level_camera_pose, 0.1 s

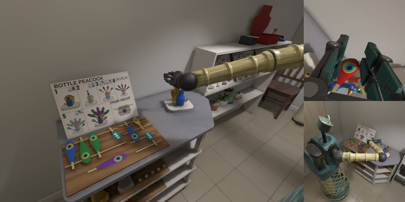R 128 337 792, -20 33 92, 52 -76 39, 31. Base. Camera 1376, 2 54 84, 100 -4 0
R532584448480533592552424539031 B500500500

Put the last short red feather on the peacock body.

R536581454480522595573438529022
